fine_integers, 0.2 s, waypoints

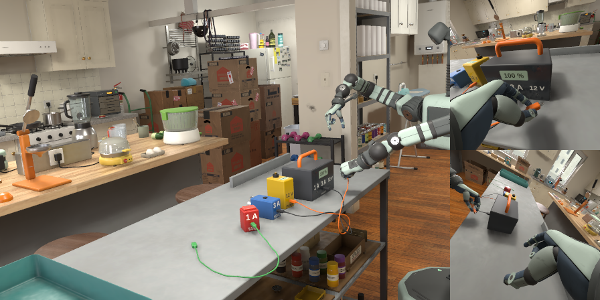R 466 -291 228, -3 35 -94, 100 6 -1, 43, tips 12 1 104, 13 77 106, 5 37 62, -9 34 56. L 611 13 76, -25 -60 -76, -92 39 -1, 2, tips 13 -29 104, 13 -48 105, 5 -37 53, -8 -36 46. Base. Camera 1584 1510 573, -29 -94 -20, -95 31 -7
46601,-29087,22824,-19596,-20764,-3378,4320,1246,113,10447,1274,7719,10574,528,3667,6213,-856,3412,5557,61073,1330,7615,13860,-20917,5193,165,1343,-2861,10420,1337,-4826,10491,504,-3745,5274,-824,-3586,4647,0,0,0

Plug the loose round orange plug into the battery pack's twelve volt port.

52555,-23651,21824,-21191,-20210,-2813,4318,1242,125,10449,1279,7739,10572,526,3578,6206,-854,3412,5567,60760,1011,7015,16906,-19063,6275,0,1322,-3588,10210,1456,-4116,10283,501,-3754,5277,-822,-3589,4640,-7,-6,1
